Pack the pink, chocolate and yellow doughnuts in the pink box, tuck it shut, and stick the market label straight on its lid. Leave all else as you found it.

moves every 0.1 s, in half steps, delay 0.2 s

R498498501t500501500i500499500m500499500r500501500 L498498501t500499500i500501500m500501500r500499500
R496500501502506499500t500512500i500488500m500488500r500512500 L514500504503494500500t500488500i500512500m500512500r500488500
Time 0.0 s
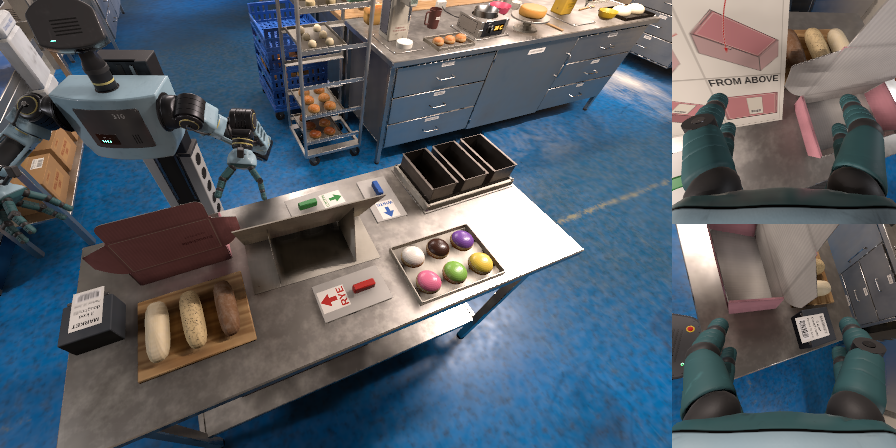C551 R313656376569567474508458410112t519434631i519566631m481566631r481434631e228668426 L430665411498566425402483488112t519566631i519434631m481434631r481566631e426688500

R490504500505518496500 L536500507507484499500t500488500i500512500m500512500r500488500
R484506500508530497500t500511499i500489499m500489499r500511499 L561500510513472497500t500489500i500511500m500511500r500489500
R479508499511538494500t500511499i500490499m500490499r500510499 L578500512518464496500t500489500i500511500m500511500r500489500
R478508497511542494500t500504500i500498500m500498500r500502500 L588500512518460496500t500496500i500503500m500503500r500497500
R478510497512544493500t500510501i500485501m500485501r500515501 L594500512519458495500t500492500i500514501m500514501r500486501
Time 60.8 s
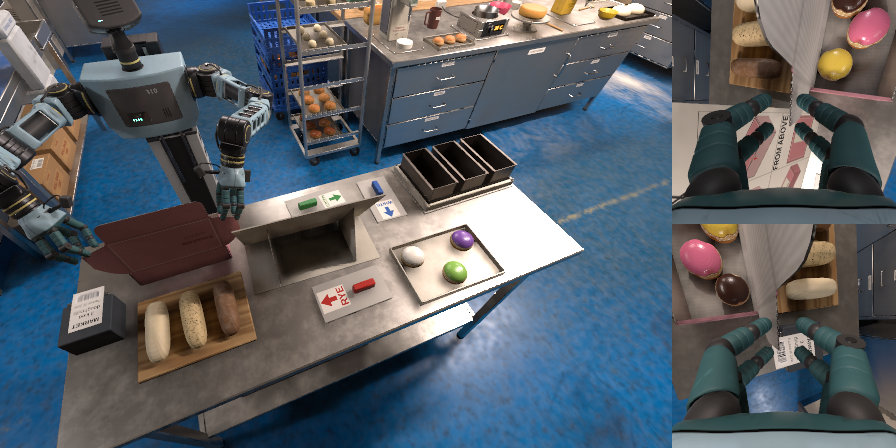C551 R343662357546586478521465409024t519480632i519520631m481520631r481480631e270639425 L426662390482586453453535581024t519520631i519480631m481480631r481521631e436637490

hold
L498498504
hold
Rt500506500i500495500m500495500r500505500 Lt500495500i500505500m500505500r500494500
hold
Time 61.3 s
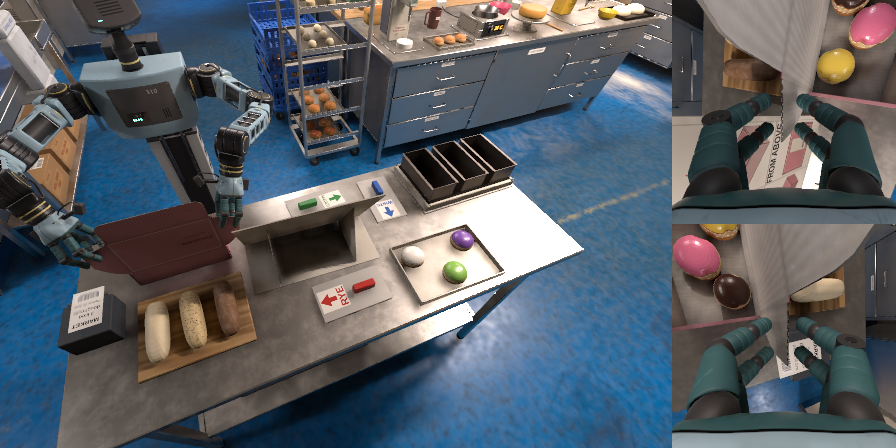C551 R345667358546586478521465409024t519480632i519520631m481520631r481480631e270641425 L424667389482586453453535581024t519520631i519480631m481480631r481521631e436639490

Rt500506499i500495500m500495500r500505500 Lt500495500i500505500m500505500r500494500
Rt500506500i500495500m500495500r500505500 Lt500495500i500505500m500505500r500494500
Rt500506500i500495500m500495500r500505500 Lt500495500i500505500m500505500r500494500
Rt500505500i500495500m500495500r500505500 Lt500495500i500505500m500505500r500494500
Rt500506500i500495500m500495500r500505500 Lt500495500i500505500m500505500r500494499
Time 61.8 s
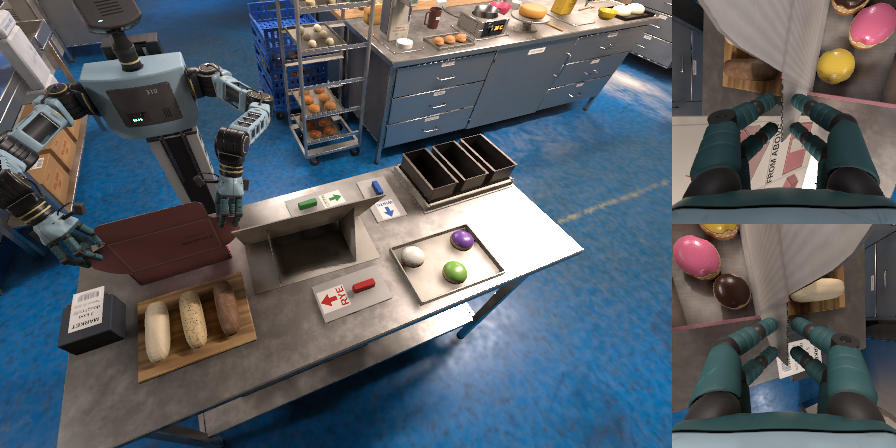C551 R345667358546586478521465409011t519487631i519514631m481514631r481486631e270641425 L424667389482586453453534581013t519514631i519485631m481486631r481514632e436639490

Rt500505500i500495500m500495500r500505500 Lt500495500i500505500m500505500r500494499
R500500503500502500500t500501500i500497500m500494500r500505500 Lt500495500i500505500m500505500r500497500
R498500507503512500500t500503499i500497499m500498499r500501500 L495498507501490502500t500497499i500504498m500504498r500495498
R499500511507524502500t500509495i500488494m500489494r500509495 L493500511505476503500t500492495i500513493m500513493r500486493
R498500517511536501500t500514493i500480489m500481489r500518490 L490500513509464505500t500487492i500521488m500521488r500478487
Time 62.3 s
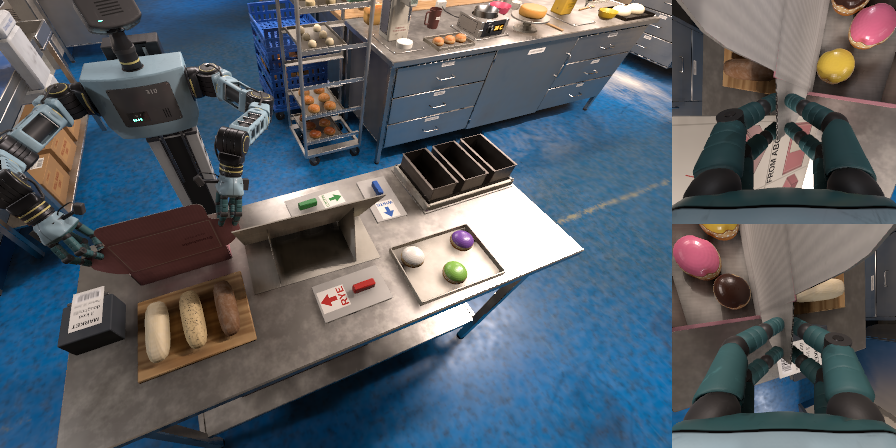C551 R345667358546586478521465409001t519493632i519510632m481509632r481492631e270641425 L424667389482586453453534581001t519508632i519491632m481491632r481508632e436639490

R499498518512542503500t500517491i500475486m500476486r500522487 L488498514511458507500t500485492i500523486m500523486r500477486
R498498520514546502500i500477487 L487496516512456508500t500486493i500522487
R498496520516546500500r500520488 L487496516513454510500t500487493i500521488m500522487
R499496521517546499500t500515492 L487498516513454513500
R500498523518546496500m500478487 L484498515511454514500
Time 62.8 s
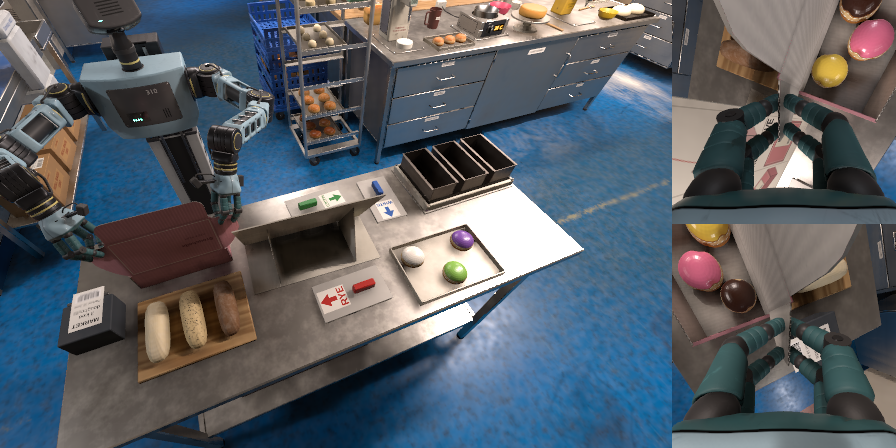C551 R345668361539588474498472404000t519495631i519508631m481507631r481494630e270641425 L422667391489588454433528569000t519506630i519493630m481493630r481506630e436638491

R501500524516546495500 L482500516507454515500
R501500524514546492500 L481500518504454515500
R501502527514546489500 L479502519501454517500
R501502527512546486500 L479502519499454518500
R502502529510546484500 L478502517495454519500
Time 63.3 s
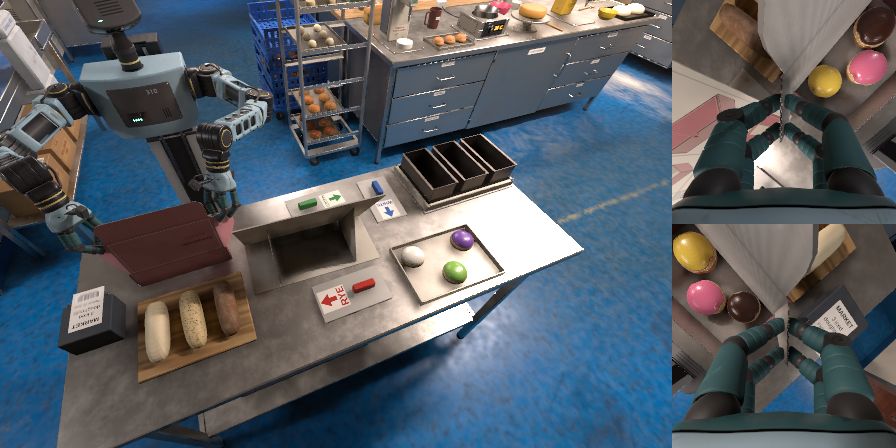C551 R345668365532591472465484408000t519495631i519507631m481507630r481494630e270640425 L419668394495591458411515544000t519506630i519494630m481493630r481506630e436637490

R504502528508544481500 L478502517492456519500
R504504528508542478500 L477504516491456520500
R505506526506542475500 L477506516489458521500
R505506526505540473500 L478506515485460522500
R507508528503540472500 L477508516480462523500
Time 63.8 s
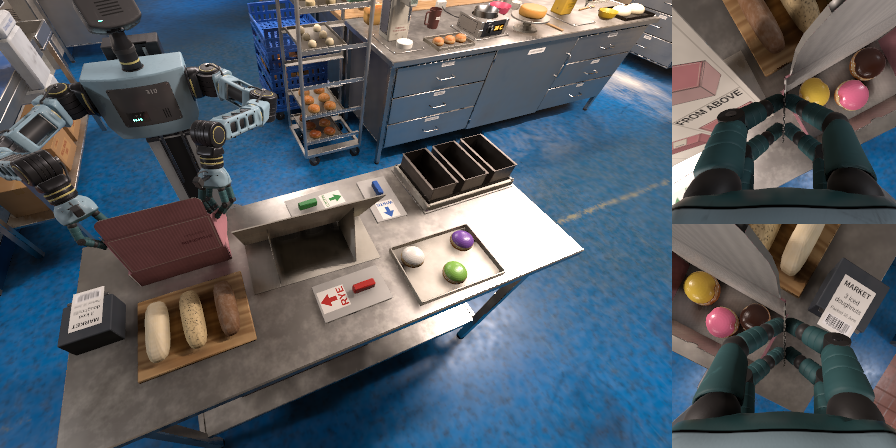C551 R346668370533589468435497424000t519495631i519507630m481506630r481494630e265643426 L415668398498589454401503511000t519507630i519494630m481494630r481506630e439639494

R507508528501538469500 L477508516477462523500
R507510528498536466500 L477510516475464523500i500519490m500520489
R501516530490526465500 L479516519469474519500
R495522532481516464500m500480489r500521488 L480522526463484514500
R490528536473502466500 L483528534457496506500
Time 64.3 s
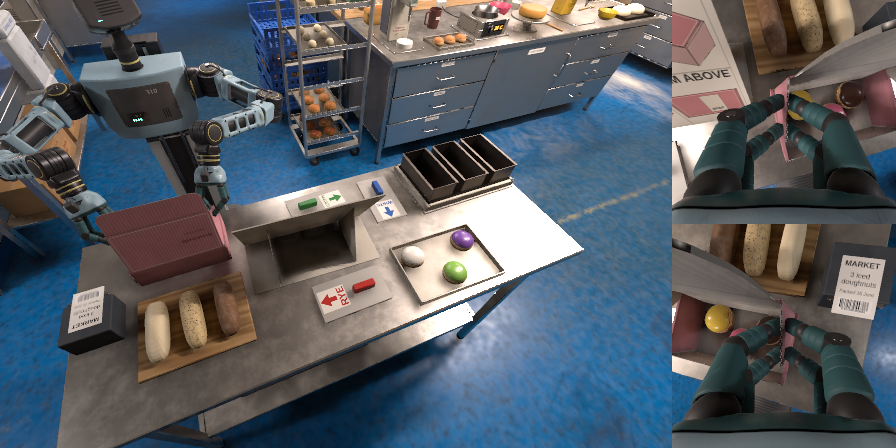C551 R348670375540581458417513446000t519495631i519507630m481506630r481494630e258648428 L411670400499581442402487483000t519507630i519494630m481494629r481506630e443643500

R487532536468494466500i500480489 L485532535453506502500
R486536534465488469500 L487536536452512497500
R485540532462486471500 L488540533452516494500
R485542530462484474500 L489542531454516490500t500485492i500517491m500519490r500477486
R491542530461484477500 L481542528456516489500e497562564
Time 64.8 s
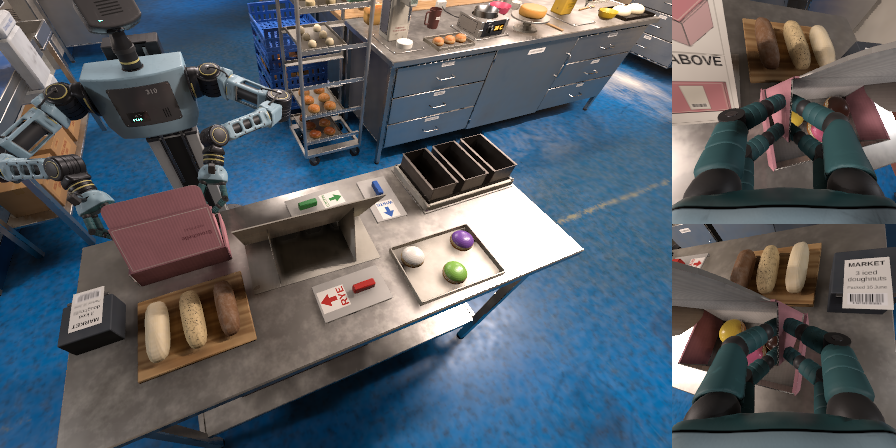C551 R346675381557559443420524446000t519494631i519506630m481506630r481493631e243656435 L407675406498560420404476485000t519508631i519495629m481494629r481507631e449651515

R502534529467484480500t500517491i500481490m500481490r500523487e478578553 L461530515463520491500e470612546
R502526522473488486500e498612565 L475524510469514494500e436660551
R501524514481492489500i500478488r500524485e517628576 L497524510478506495500i500521489m500518491e415668554
R500524510483494491500i500475487m500480488r500523486e528620580 L512526511481500495500i500524488m500519489e409642552
R495526507482496494500e531604580 L512526511482500494500e418604545
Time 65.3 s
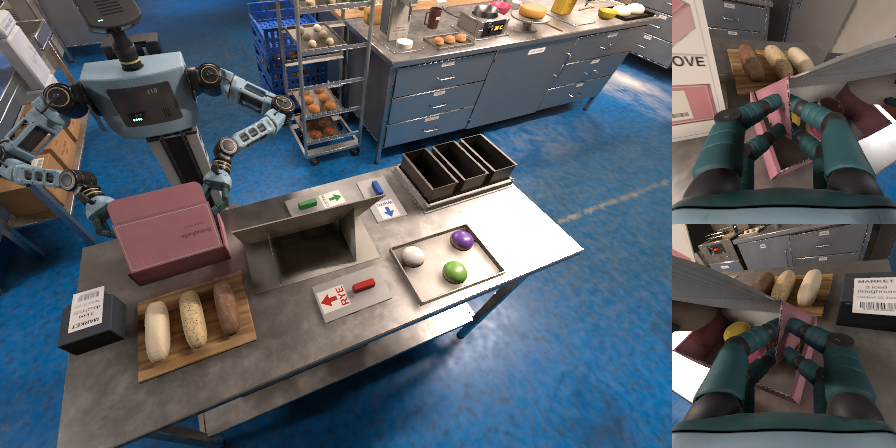C551 R345682387570534437429520432000t519497630i519510630m481505629r481492632e234669446 L403682410490534406402480503000t519504630i519491630m481495629r481508632e446668528

R494526505481496492500i500477489e528584577 L506528511481502492500i500521490e426578538
R492526503481498492500e523564568 L503526508481502492500e436560532
R494518502i500480491m500481489e515538544 L502518506i500518491m500518490r500476486e456538522
Re509518521
R500504500497500500500
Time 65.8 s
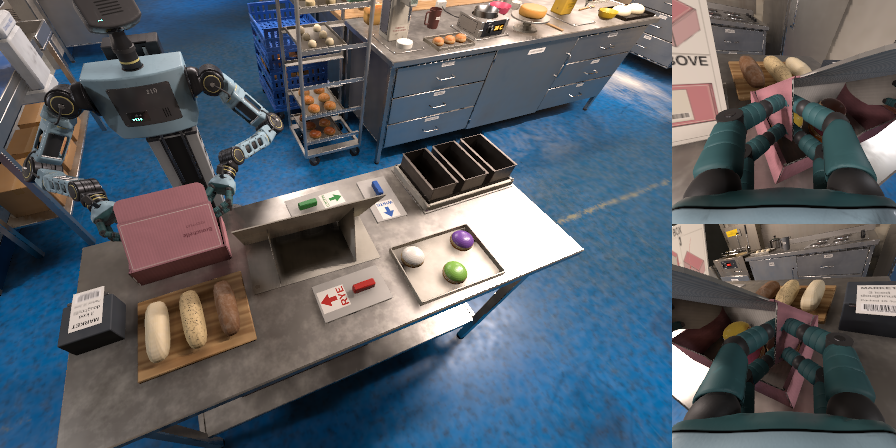C551 R344686388574521436433516428000t519494631i519507629m481505629r481492631e239690463 L404686412490521403402484507000t519507630i519494629m481495629r481508631e430691538

L502504499499500498500t500484492i500516492
L500502500
hold
hold
hold
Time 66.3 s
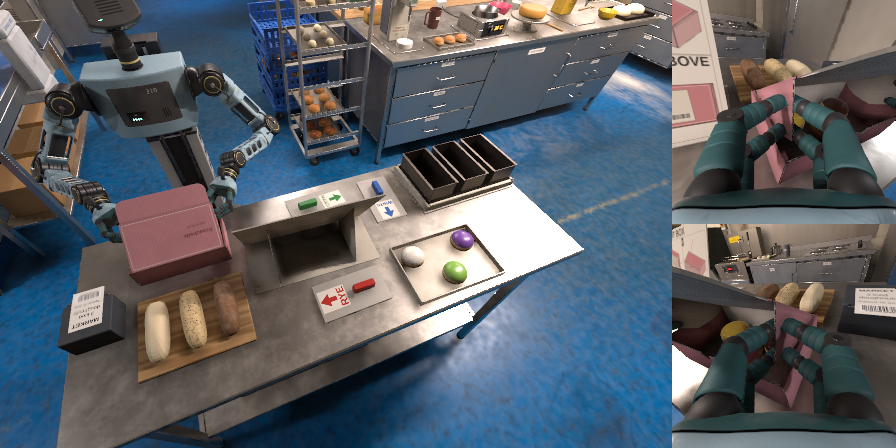C551 R344688388574518435433514427000t519494631i519506629m481505629r481492631e240692466 L404688413491518402401486507000t519508631i519495629m481495629r481508631e427693539

hold
hold
R501500502t500518490i500482492m500481490
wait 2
Rt500512494i500488495m500487494r500515492 Lt500489494i500511495m500512494r500484491
Rt500503499i500497499m500497499r500504499 Lt500497499i500503499m500503499r500496498
Rt500498500i500502500m500501500r500498500 Lt500502500i500498500m500498500r500502500
Rt500497500i500504500m500504500r500497500 Lt500503500i500496500m500496500r500503500
Rt500493499i500507500m500507500r500494499 Lt500506499i500493500m500493500r500508499
Rt500488499i500513501m500513501r500490499 Lt500509500i500488501m500488501r500510499
Rt500492499i500510501m500514501r500493499 Lt500507501i500491502m500488502r500507500
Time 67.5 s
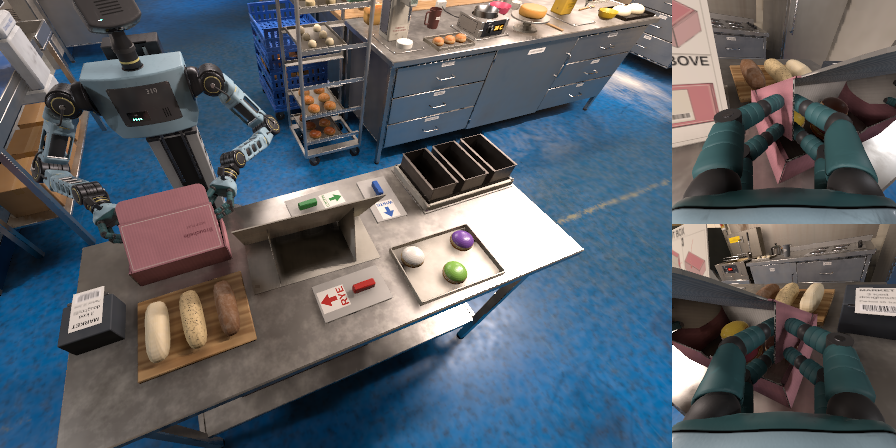C551 R344688388574518435433514427003t519490632i519509630m481508630r481489632e240692466 L404688413490518402401486507003t519511631i519492629m481492629r481511632e427693539

Ri500507501m500506501r500497500 L500498503t500503501m500494502r500503500
R494496505i500501500 L502496509
R477490513t500501500i500499500e483496514 L508490527e501496524
R459484522i500498500m500499500e470494529 L515482544e501494543
R451480529e466494537 L515478554e497494551
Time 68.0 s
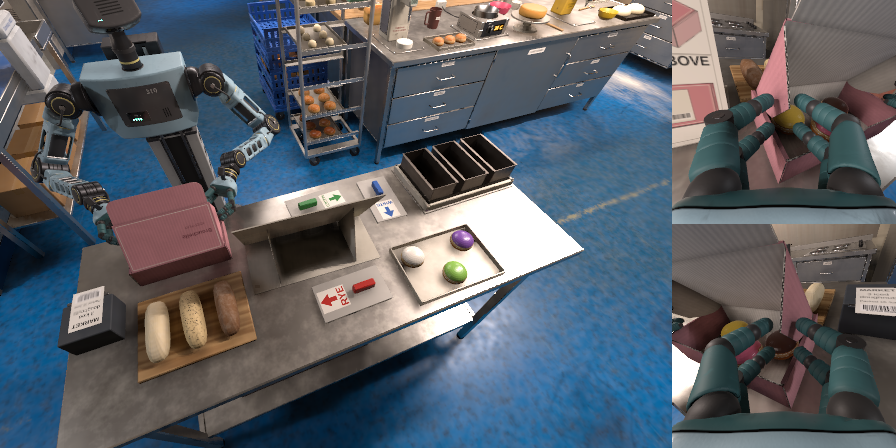C551 R344688388574518435433514427022t519481631i519520631m481519631r481482631e240692466 L405688413490518402401486507020t519518631i519482631m481481631r481519631e427693540

R454480526e470496536 L514480550e496496547
R471486515 L508488532
hold
hold
hold
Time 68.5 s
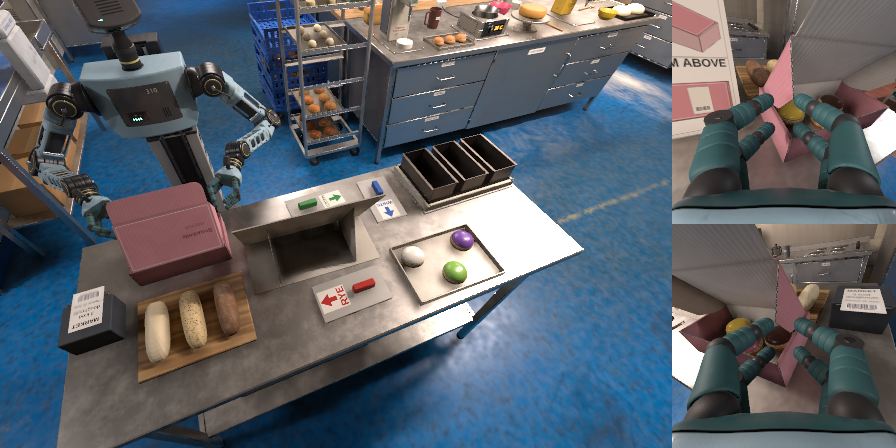C551 R335684393574518435433514427020t519482631i519518631m481518631r481482631e234691472 L408684422490518402401486507020t519518631i519482631m481482631r481519631e427692549

hold
hold
hold
R498500504
hold
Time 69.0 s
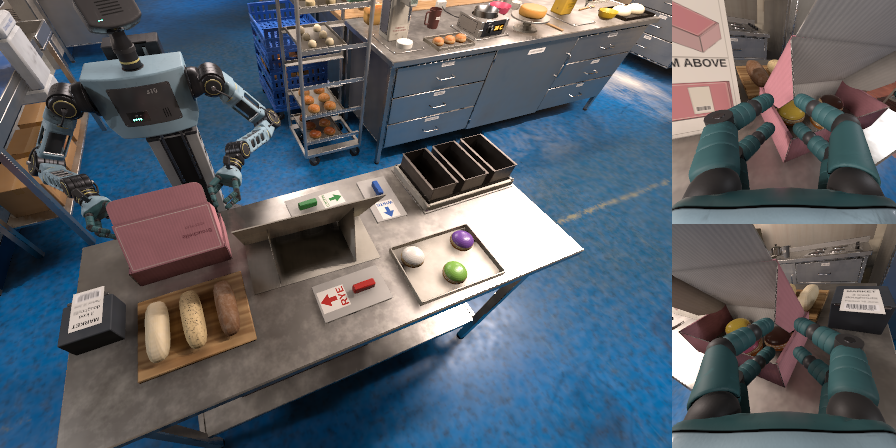C551 R335684393574518435433514427020t519482631i519518631m481518631r481482631e234691472 L408684422490518402401486507020t519518631i519482631m481482631r481519631e427692549

R498498504
hold
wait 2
R496490488511498504500 L505486503511500504500t500508500i500492500m500492500r500507500
R489478473523496510500 L509474505521498507500t500520500i500480500m500481500r500519500
R485466458535494515500 L515462509533496510500t500522500i500478500m500478500r500522500
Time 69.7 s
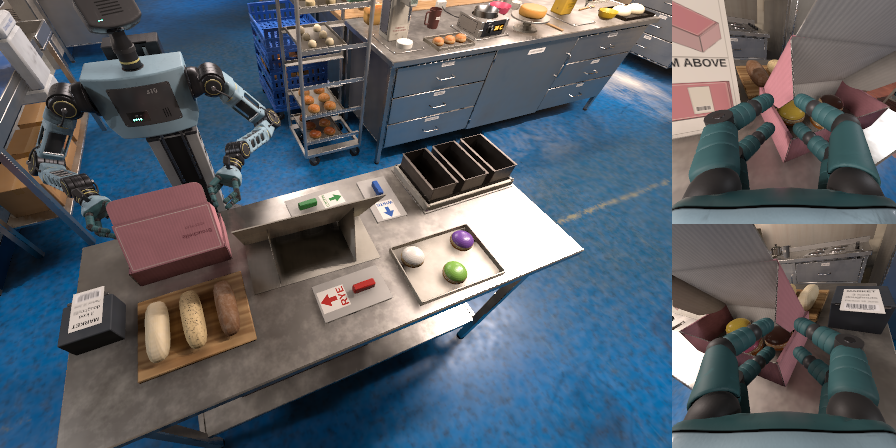C551 R335684393574518435433514427020t519482631i519518631m481518631r481482631e234691473 L408684422490518402401486507020t519518631i519481631m481481631r481519631e427692549

R481462451541494519500 L516458510539496510500
R479458448543494519500 L517452512543496509500
R479458445545494521500 L517452512544498511500
R488460443545494521500 L517452512544496511500
R500462439545494518500 L516450510544496511500
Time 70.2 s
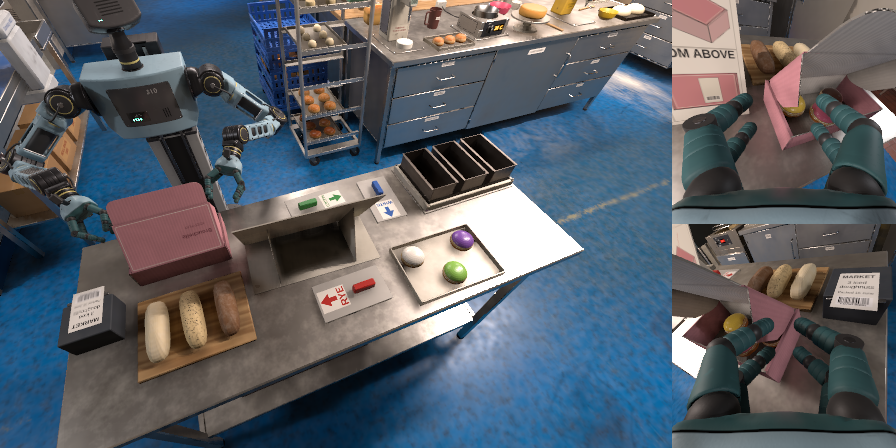C551 R332678384573542446433526430019t519482631i519518631m481518631r481482631e231678457 L411677424491542410402478500066t519541632i519459631m481459631r481541631e435685542

R524470427545494518500 L513446507543496509500
R547476417545496518500 L507440505545494508500
R574486410543498519500 L496428498545492505500
R595496414541500519500 L485418491544490501500
R614510438534500517500 L469410484543490496500e486406360
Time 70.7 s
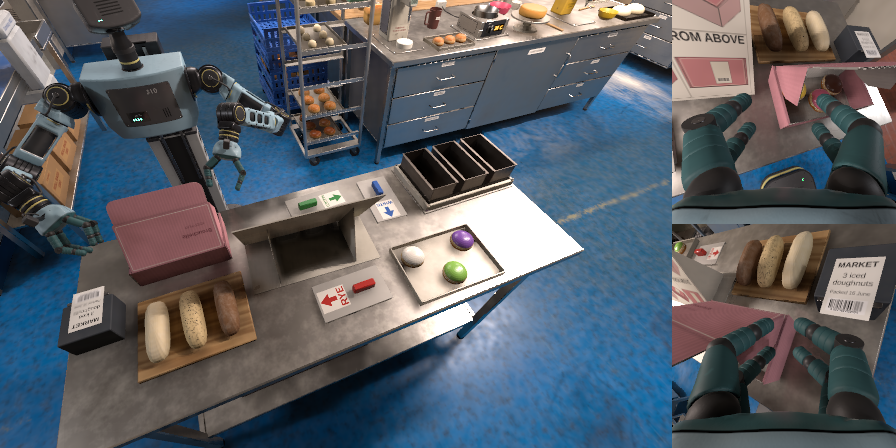C551 R335673368567567468432539438019t519482631i519518631m481518631r481482631e247669438 L414666425490568427404473488067t519542631i519459631m481459631r481542631e442675525

R624524466526502513500 L454410478542488495500e478386369
R626536502515502509500 L431422468539488492500e466370379
R625546529508504507500 L409438460538488490500e450368392
R620550542502502503500 L393460452533490490500e436376403
R612550544501502502500 L384476447527490489500
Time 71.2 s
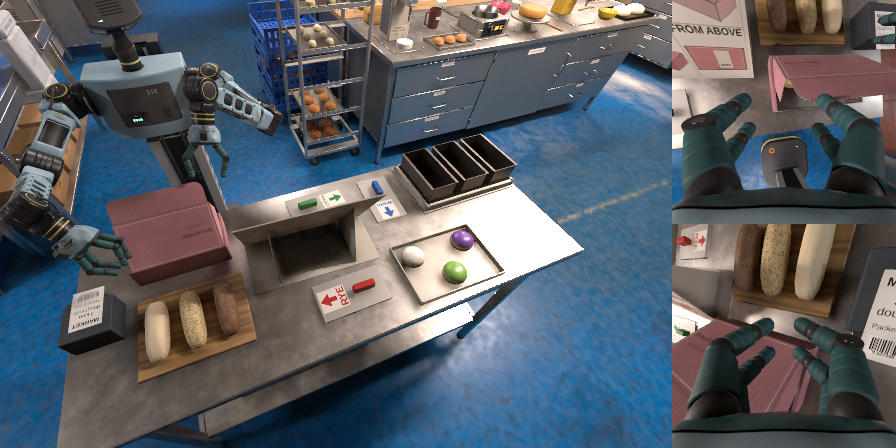C551 R360677359560579486428546448019t519482631i519518631m481518631r481482631e281654427 L405650420497588452405482473067t519542631i519458631m481458631r481542631e439655497

R597544538501502502500 L387488447523492490500e414394430
R576534532 L392494448520494489500e412398447
R547522521500502500500 L410494457517494492500e416410462
L428494467511496494500e426438472
L455496482e452468482
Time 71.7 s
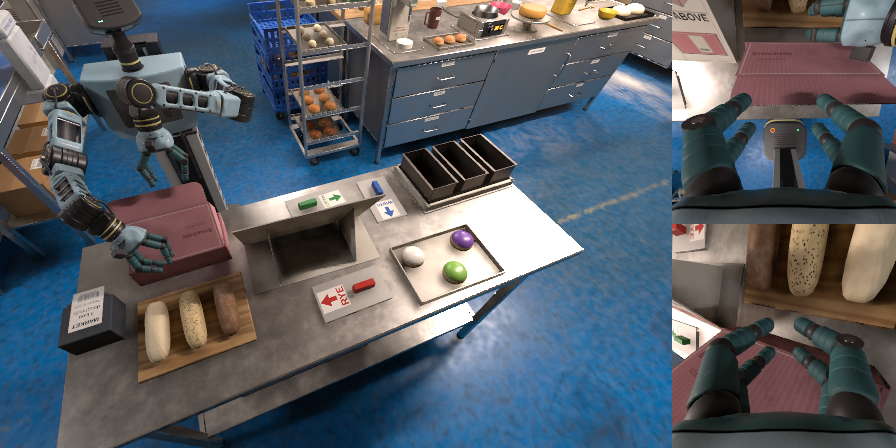C551 R381686366559580488427546449019t519482631i519518631m481518631r481482631e298652431 L382646410508596472407497464067t519542631i519458631m481458631r481542631e423630479

L477498490500500500500e477486493
hold
hold
L500500503
R498502504 L500504503
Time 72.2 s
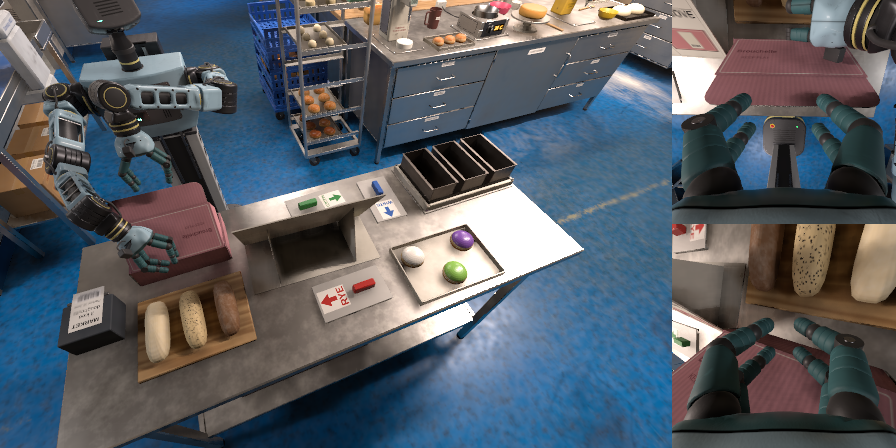C551 R383687367559580487427546450019t519482631i519518631m481518631r481482631e300652432 L375646406510597476407500462067t519542631i519458631m481458631r481542631e412621476

R500524500 L500524497e507502502
R502546499499500498500 L502546496497500500500e512506503
R503550498493500498500 L501566504492500496500
R503540498489500496500 L496576518483500495500
R499522498485500494500 L487576538474500490500
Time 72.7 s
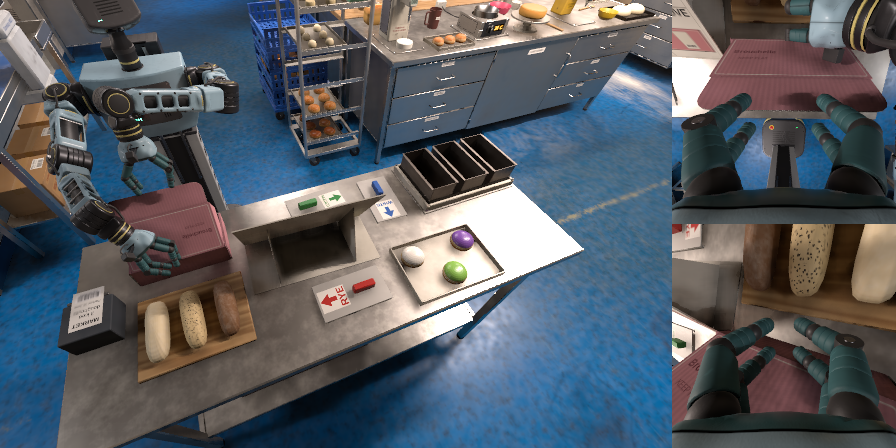C551 R383692366559579487427546449019t519482631i519518631m481518631r481482631e302652432 L375651405510596475407500463067t519542631i519458631m481458631r481542631e414622476

R498510501481500492500 L478572553466500486500
R497502505478500492500 L476574557462500484500
R496496508476500489500 L477576554460500485500i500499500
R498494507474500487500 L479582547462502484500
R497494505473500488500 L481584543462502484500
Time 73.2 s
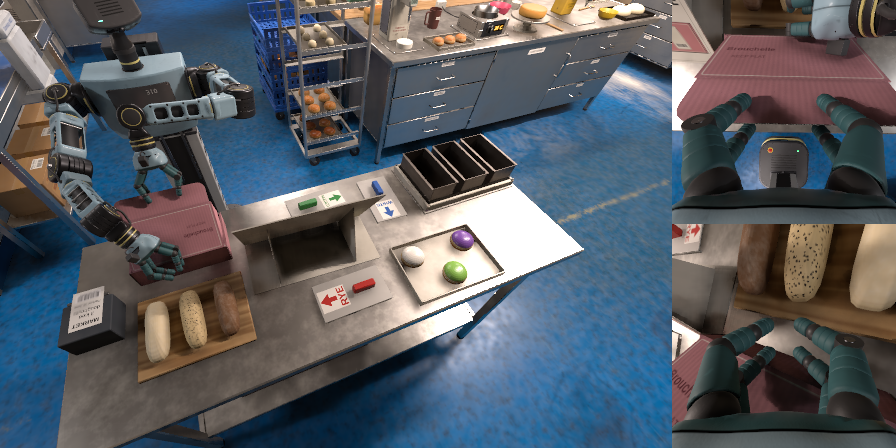C551 R384696365562575477429542444019t519482631i519518631m481518631r481482631e296660432 L372667413519587454407500462067t519542631i519458631m481458631r481542631e424628481

R498494504477500490500 L484592538462500484500
R498496504481500492500 L486594534464500487500
R499496506487500493500 L488588527471500490500
R498498504489500493500 L491576520475500491500
L494576512476500489500e478538485
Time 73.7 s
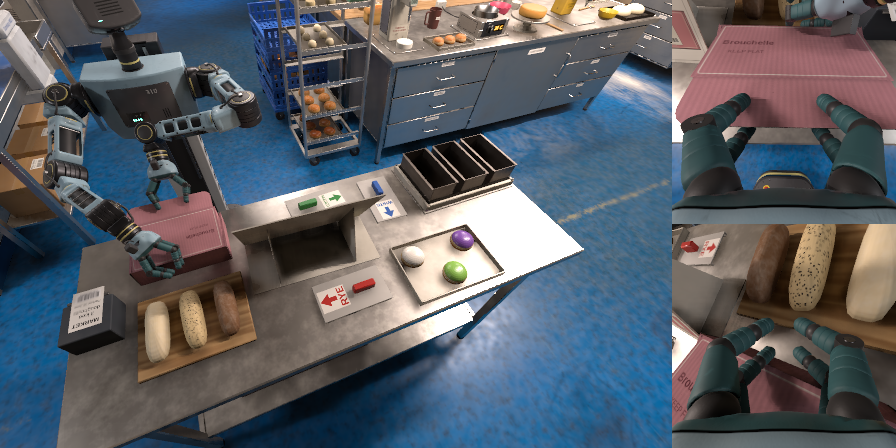C551 R383694365567565465432537437019t519482631i519518631m481518631r481482631e288668433 L369685421527568432407500463068t519542631i519458631m481458631r481542631e427636482

Rm500499500e504508505 L497582505473500488500e467522478
L502572496473500488500i500501500e459508474
R500500503500500500500 L504554489475500491500e468504479
L508538484481500492500e471500482
L509528483484500492500e472494484
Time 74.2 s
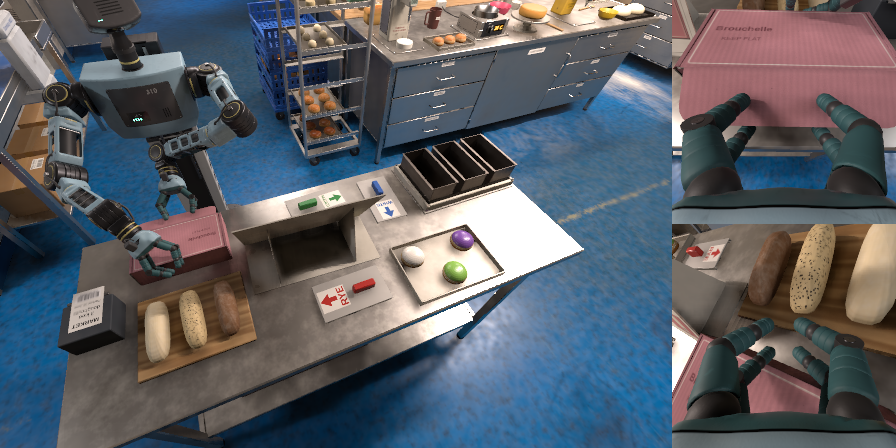C551 R383694366569562463433536435019t519482631i519518631m481518631r481482631e286670434 L369701422532551420407500463068t519542631i519457631m481458631r481542631e421642478

L507518487t499501499e477490487
L504506492
L502490496
Rm500501500 L503474498
L503458498
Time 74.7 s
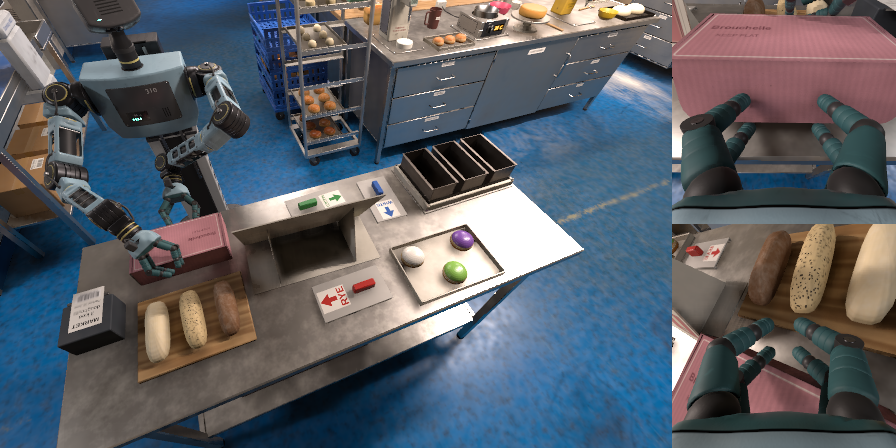C551 R383694366569562463433536435019t519482631i519518631m481518631r481482631e286670434 L370705419533542416407500463068t518542631i519457631m481458631r481542631e415642474

L503448495
L505444491497498500500t500500501
L508442484496498498500
L510444477r500501500
L513448472t501500500
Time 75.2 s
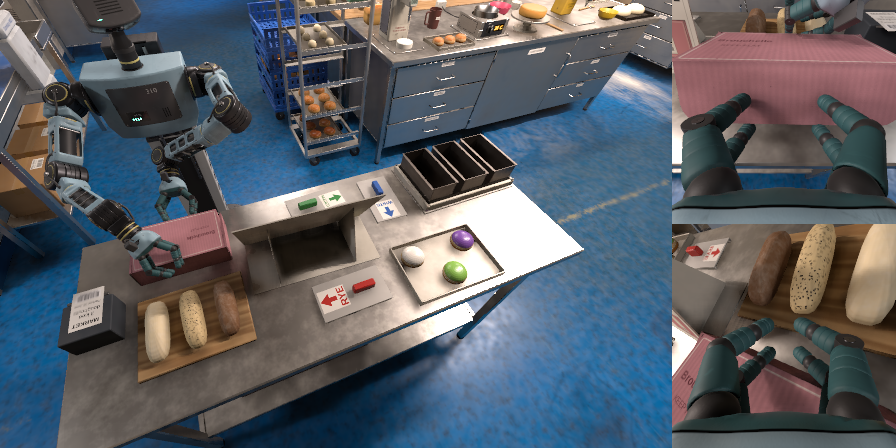C551 R383694365569562463433536435019t519482631i519518631m481519631r481482631e286670434 L370697418533542415407500463068t518542631i519458631m481458631r481542631e417637475

Rr500499499 L515458468507498502500m500499499
Rm500499500 L515470468515498506500r500501499
R498498504496500498500 L515480468523498510500
R498498504492500496500 L513488472527500512500
R498496507484502492500 L509492480523500510500
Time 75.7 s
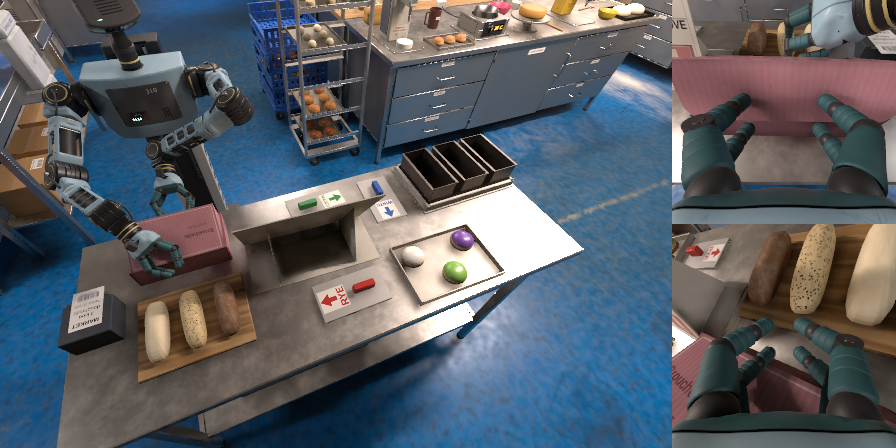C551 R383694365569562463433536435019t519482631i519518631m481518631r481482631e286670434 L372688413533545417407500463068t519543631i519458631m481458631r481542631e420631478

R498496507474502490500 L504496489515500506500t500499501m500500501r500500501
R496494508466502486500m500499501r500500501 L498510501512498506500
R496494508461500483500 L496524511514498504500t500499501
R495494509457500481500 L496536514515498506500t500499500
R496496511458500482500 L496536514514500504500
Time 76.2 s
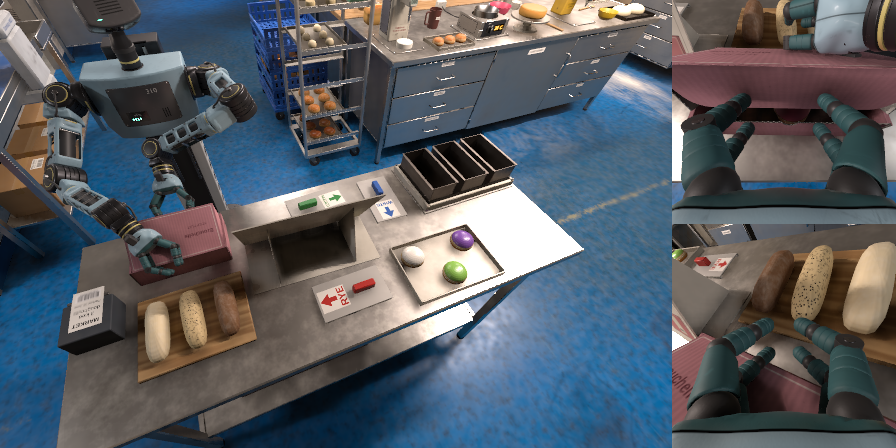C551 R383693366572551453434529430019t519482631i519518631m481518631r481482631e282674435 L373689410530558424407499463068t519543632i519458631m481457631r481543631e423629480

R497498510469500486500 L497524510t500499500
Rm500500499
L501500502501498502500
hold
hold
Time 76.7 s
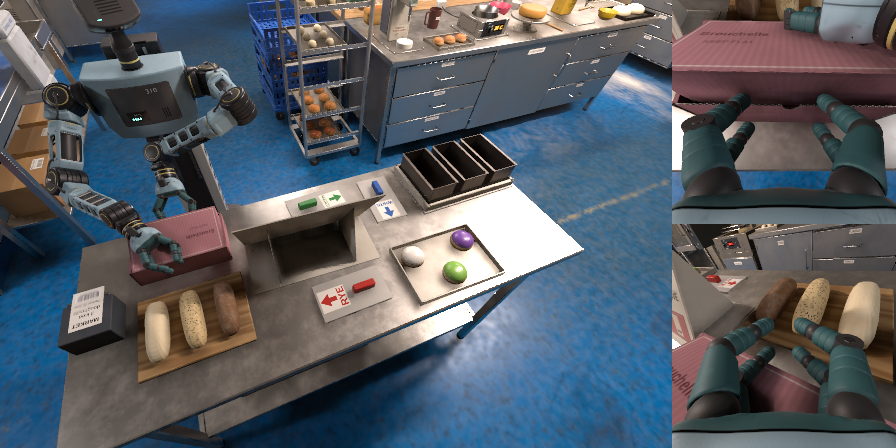C551 R383691367576534445437519425019t519482631i519518631m481518632r481482631e277680439 L372695413528564428407500464067t518542632i519458631m481457631r481543631e423632479

R474478500 L501462504504498502500
R449454497 L500426510508498504500t500499499
R421426494 L497390515512498506500e513438523
R414412494498500494500 L494378512515500506500
R423406500495496484500 L504390479519500508500t500501500
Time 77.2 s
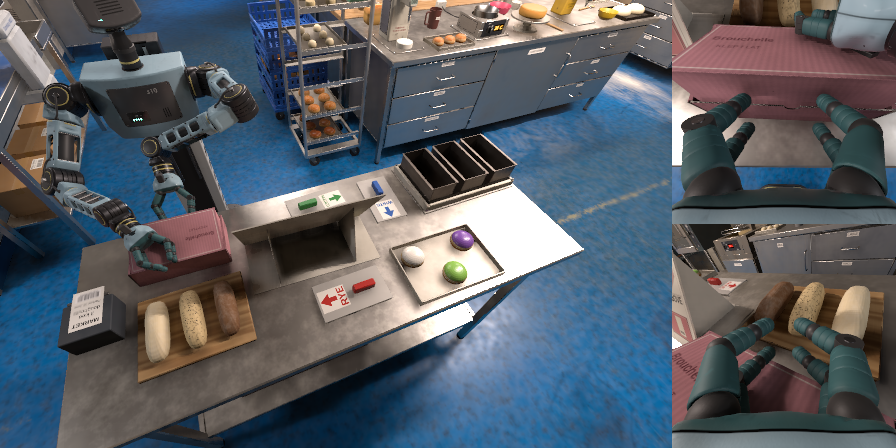C551 R378687366576533444437519425019t519482631i519518631m481518631r481482631e274680439 L373688413528566430407500463067t518541631i519458631m481457631r481543631e424630480

R444410503492494473500 L514416438523500510500
R471422508490492465500 L525454399524500511500
R490436510488490459500 L527488386523500510500
R500442513488490456500 L518534422516502508500
R502444516487490454500 L504572469509502505500
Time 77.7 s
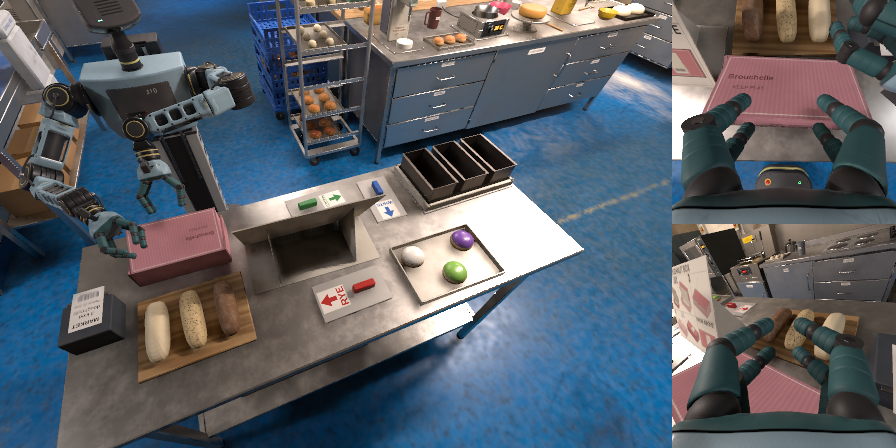C551 R366669367582518446442524422019t519482631i519518631m481518631r481482631e260677438 L375671403524578442407500462067t518542631i519458631m481457631r481543631e423621482

R501444517488490453500 L493586508
R499444518491492453500 L492582522
R491446515496494453500 L493568521m500501500
R487448516498496453500 L496554514
R482450512500498452500 L498532507
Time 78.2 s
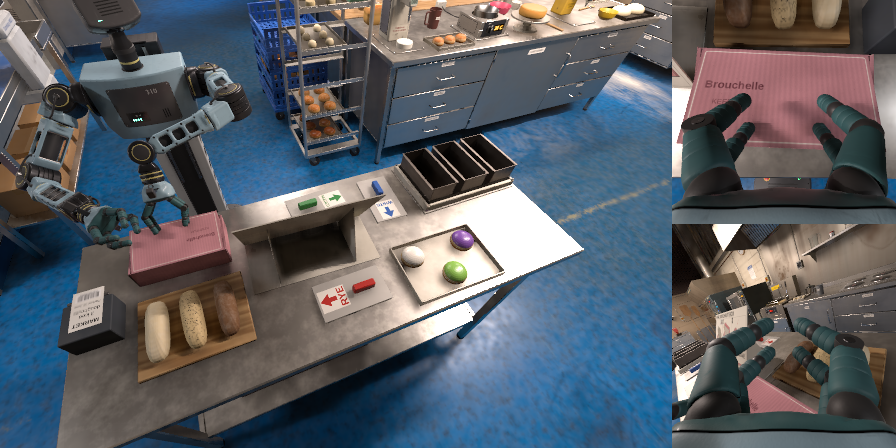C551 R366656369586486451458535416019t519482631i519518631m481518631r481482631e256677439 L375685398521582447407500463067t518542631i519458631m481457631r481543631e420628478

R477454513504498453500 L498512507
R475456510507500454500 L494480518
R471460508510504454500 L491454530
R468468502515506455500 L499422541500502500500
R464472500519508457500 L517410550501504502500
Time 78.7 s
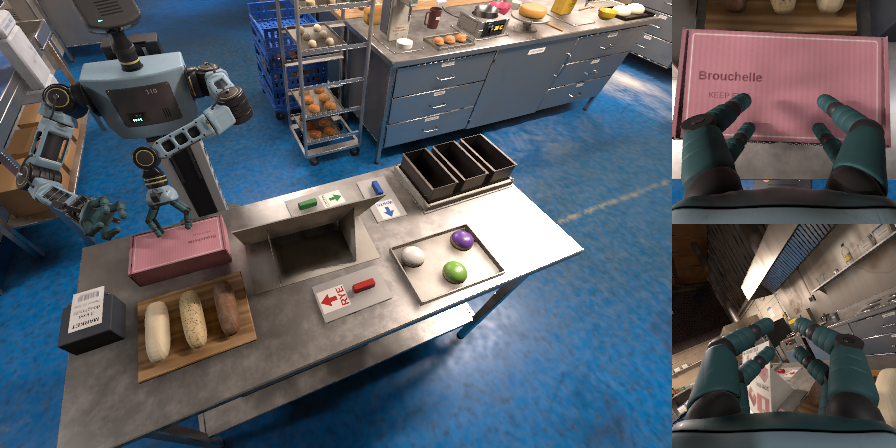C551 R361646371577459451473549417019t519482631i519518631m481518631r481482631e255678440 L374689400521582446407500463067t518542631i519458631m481458631r481542631e420631478

R465480497522510460500 L550414544503508500500
R463488496524512463500e540554545 L580428533503512500500
R465498492528514465500e549558553 L603440523504516499500
R464506490531516468500e562560563 L610446520504516502500
R463516489534516473500e570560569 L608450517504516502500
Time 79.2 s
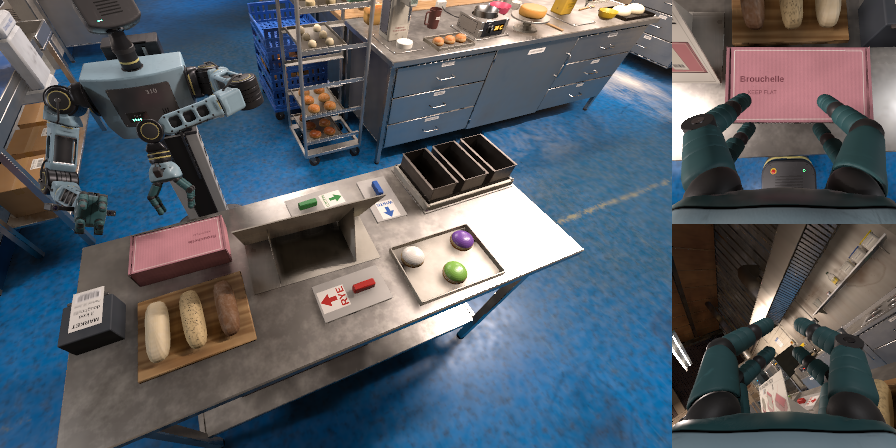C551 R353641370560447440486567427019t519482631i519518631m481518631r481482631e261689448 L382673408518582446405500469067t518542631i519458631m481458631r481543631e429623486

R461520490537516476500e558546561 L599456516503514500500
R464530490539514479500e526524536 L582462514502512499500
R467536490542514482500 L563470512502510499500
R471544492543512486500 L536482507
R475550494545510490500
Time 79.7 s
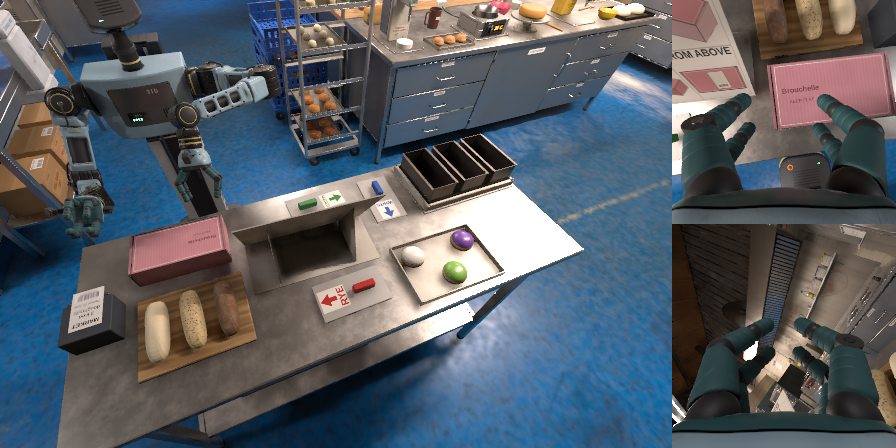C551 R345646367542455421494585448019t519482631i519518631m481518631r481482631e271699460 L404663411511583446402499479067t518542631i519458631m481458631r481543631e442623501

R478556497545508492500
R482560499546508497500
R482562504546506500500
R486564508547502501500
R489564512547500504500
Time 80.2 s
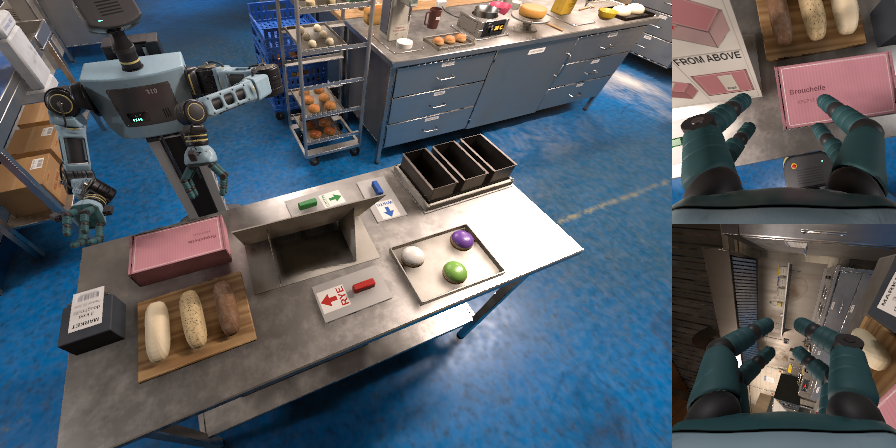C551 R340658365534481408497598479019t519482631i519518631m481518631r481482631e266698460 L407662411510584446402500481067t518542631i519458631m481458631r481543631e443623505

R490560513545498505500
R492552512538498506500e491494495
R494540512529498505500
R496524508
R498510504508500501500
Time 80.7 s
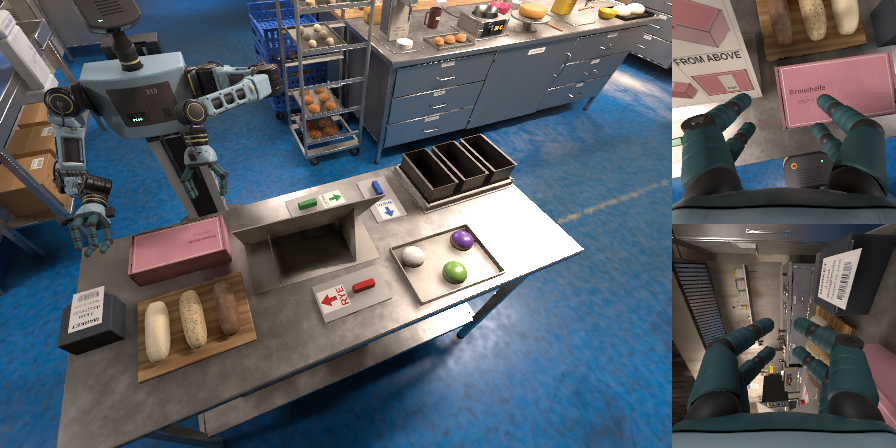C551 R338672367534512407495599511019t519482631i519518631m481518631r481482631e261697458 L407662411510584446402500481067t518542631i519458631m481458631r481543631e443623504

hold
hold
hold
hold
R487522490t500499500i500501500m500501500r500499500 Lt500494500i500506500m500505500r500495500
R475546479500498500500 Lt500488500i500512500m500511500r500489500
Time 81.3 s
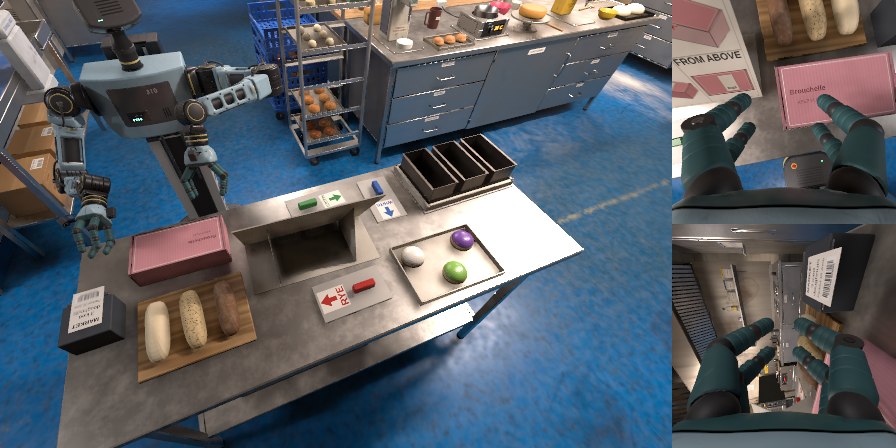C551 R337674368534517408494598516019t519482631i519518631m481518631r481482631e261697458 L407662411510584446402500481067t518542631i519458631m481458631r481543631e443623504

R463572463 Lt500488500i500512500m500511500r500489500
R458584457500496500500m500501500 Lt500490500i500511500m500512500r500488500
R462584451 Lt500495500i500505500m500505500r500495500
R469574451500496500500 Lt500497500i500504500m500505500r500495500
R483550450 Lt500496499i500507498m500507498r500493498
